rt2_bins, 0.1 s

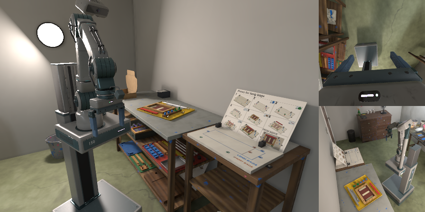R 441 -135 247, 0 0 -100, 0 -100 0, 110. Base. Camera 978 -504 522, -60 75 -29, 78 62 -1

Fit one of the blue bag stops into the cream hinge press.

0 128 128 128 128 128 128 0 138 128 141
